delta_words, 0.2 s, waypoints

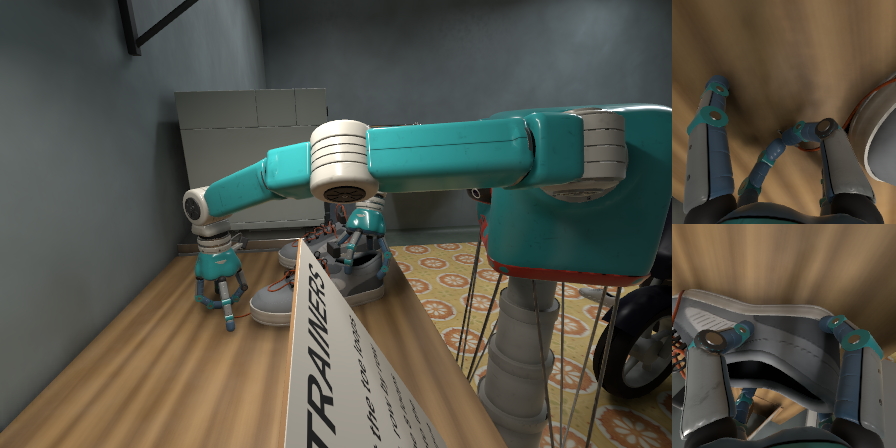R 39 302 628, -21 91 -36, 90 3 -44, 83, tips 0 -50 123, 56 0 123, 0 47 123, -56 0 123. L -239 356 582, -1 100 -1, 89 1 45, 1, tips 0 7 112, 77 0 121, 0 -7 112, -79 0 121. Base. Camera 364, -1 30 95, 100 3 0

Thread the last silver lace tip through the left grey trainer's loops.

R down 1 tipaway 0 close 15t501529494i451502487m510454484r536502496 L right 1 down 2 tipaway 0 open 12t500506500i504500497m500493500r495500497 B500500500
